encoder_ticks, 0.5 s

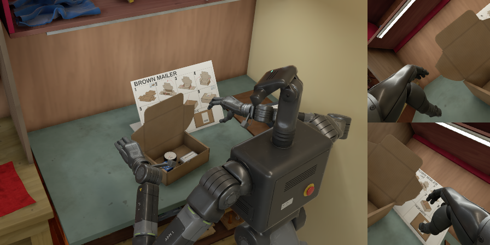R joints 28 60 -40 126 5 -38 58, 500 -202 1014, 63 19 -76, 71 26 65, 61, tips 15 9 125, 24 85 126, 6 85 126, -10 40 66, -22 39 59. L joints 4 45 -8 132 12 -46 35, 476 250 1014, 65 -9 -75, -74 14 -66, 96, tips 15 8 124, 21 -103 125, 4 -104 125, -12 -105 122, -28 -103 103. Torso joints 327. Base. Camera -618 865 2097, 63 -50 -59, -60 -80 3
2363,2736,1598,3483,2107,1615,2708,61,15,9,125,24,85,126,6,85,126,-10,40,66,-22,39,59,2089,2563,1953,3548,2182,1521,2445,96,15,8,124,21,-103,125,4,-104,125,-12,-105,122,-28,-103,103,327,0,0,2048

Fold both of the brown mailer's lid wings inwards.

2444,2490,1617,3314,1969,1562,2754,73,15,3,125,24,90,126,6,90,126,-10,40,66,-21,38,59,2251,2338,1905,3399,2005,1515,2478,73,15,-4,125,21,-92,126,4,-92,125,-12,-92,122,-28,-93,108,326,0,0,2048
